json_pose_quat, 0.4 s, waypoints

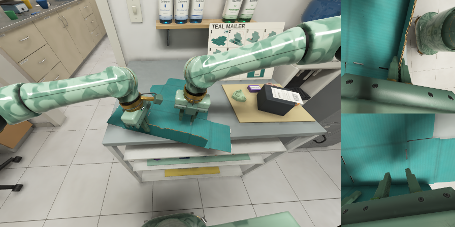R 480 -115 71, 5 7 -100, -28 -96 -8, 35. L 468 43 53, -9 -20 -98, -92 39 1, 3. Base. Head -8 50. Camera 193 -11 454, 64 -9 -77, -14 -99 0
{"right": {"position": [0.480, -0.115, 0.071], "rotation": [0.036, -0.989, 0.141, -0.021], "gripper": 0.035}, "left": {"position": [0.468, 0.043, 0.053], "rotation": [0.094, 0.550, -0.828, 0.059], "gripper": 0.003}, "base": [0.000, 0.000, 0.000], "head": [-0.139, 0.871]}

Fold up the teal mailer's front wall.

{"right": {"position": [0.489, -0.127, 0.096], "rotation": [0.067, -0.994, 0.079, -0.039], "gripper": 0.011}, "left": {"position": [0.460, 0.017, 0.051], "rotation": [0.092, 0.633, -0.766, 0.065], "gripper": 0.000}, "head": [-0.138, 0.871]}
